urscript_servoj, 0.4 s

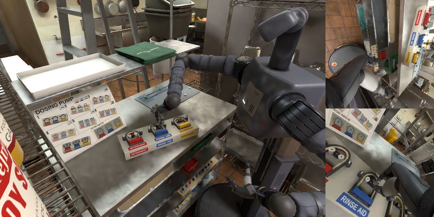R joints 89 33 -108 109 58 -101 138, 510 -185 104, 0 -1 -100, 51 -86 0, 4, tips 16 33 125, 16 59 126, 6 45 62, -10 43 55, -22 42 51. L joints -53 23 28 138 91 -79 61, 194 176 101, -13 -99 -5, -51 3 86, 96, tips 15 12 123, 21 -106 124, 4 -106 125, -13 -107 122, -28 -104 102. Torso joints 780. Base. Camera 531 671 771, -4 -83 -56, -100 6 -1
servoj([1.5571, 0.5707, -1.8776, 1.8990, 1.0188, -1.7640, 2.4032]) # right
rq_move(244) # right
set_thumb([0.016, 0.033, 0.125]) # right
set_index([0.016, 0.059, 0.126]) # right
set_middle([0.006, 0.045, 0.062]) # right
set_ring([-0.010, 0.043, 0.055]) # right
set_little([-0.022, 0.042, 0.051]) # right
servoj([-0.9180, 0.4069, 0.4827, 2.4079, 1.5825, -1.3720, 1.0668]) # left
rq_move(0) # left
set_thumb([0.015, 0.012, 0.123]) # left
set_index([0.021, -0.106, 0.124]) # left
set_middle([0.004, -0.106, 0.125]) # left
set_ring([-0.013, -0.107, 0.122]) # left
set_little([-0.028, -0.104, 0.102]) # left
set_torso([0.780])
set_base([0.000, 0.000, 0.0000])

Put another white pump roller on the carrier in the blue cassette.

servoj([1.5529, 0.5707, -1.8802, 1.8978, 1.0116, -1.7554, 2.4090]) # right
rq_move(255) # right
set_thumb([0.016, 0.043, 0.121]) # right
set_index([0.018, 0.049, 0.123]) # right
set_ring([-0.011, 0.044, 0.055]) # right
set_little([-0.021, 0.041, 0.051]) # right
servoj([-0.9170, 0.4067, 0.4814, 2.4067, 1.5818, -1.3718, 1.0664]) # left
set_base([0.000, 0.000, 0.0001])
